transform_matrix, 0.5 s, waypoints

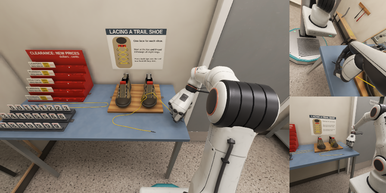R 497 -45 24, 4 1 -100, -69 72 -2, 0, tips 24 57 154, 26 75 156, 10 64 89, -14 60 80, -31 60 72. Base. Camera 28 158 587, 78 1 -63, 2 -100 0
matrix: -0.721 -0.691 0.045 0.497 -0.691 0.722 0.013 -0.045 -0.042 -0.021 -0.999 0.024; gripper: 0.000; thumb: 0.024 0.057 0.154; index: 0.026 0.075 0.156; middle: 0.010 0.064 0.089; ring: -0.014 0.060 0.080; little: -0.031 0.060 0.072
base: 0.000 0.000 0.000

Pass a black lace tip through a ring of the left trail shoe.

matrix: -0.587 -0.681 0.437 0.408 -0.755 0.655 0.006 -0.148 -0.291 -0.326 -0.899 0.097; thumb: 0.027 0.076 0.143; index: 0.031 0.057 0.145; middle: 0.009 0.064 0.089; little: -0.031 0.059 0.072
